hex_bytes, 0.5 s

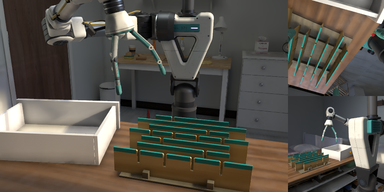R -35 197 814, 23 97 2, 36 -10 93, 175, tips 0 -96 200, 83 48 200, -83 48 200. Camera 409, 0 29 96, 100 0 0

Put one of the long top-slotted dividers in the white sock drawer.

55B7388668B398C746000800800800800800800800800800
